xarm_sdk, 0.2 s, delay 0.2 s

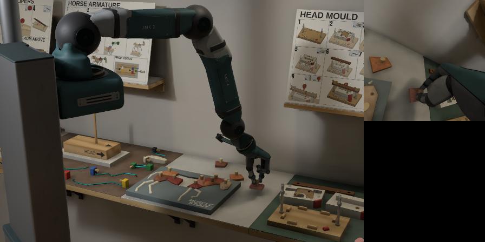R 639 -30 51, -1 -1 -100, 100 -6 -1, 2, tips 15 34 124, 16 57 126, 6 44 69. Camera -473 -1338 820, 50 80 -31, 84 -54 -2
arm.set_servo_cartesian([639.1, -29.9, 50.8, -179.2, 0.8, 86.7])
arm.set_gripper_position(15)
arm.move_thumb(15.1, 33.8, 124.0)
arm.move_index(15.8, 57.4, 125.7)
arm.move_middle(6.3, 43.6, 68.8)

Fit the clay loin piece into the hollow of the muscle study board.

arm.set_servo_cartesian([580.5, 11.6, 84.6, -162.1, 9.0, 115.8])
arm.set_gripper_position(0)
arm.move_thumb(15.6, 37.4, 123.1)
arm.move_index(16.1, 54.3, 124.8)
arm.move_middle(6.2, 43.5, 69.1)
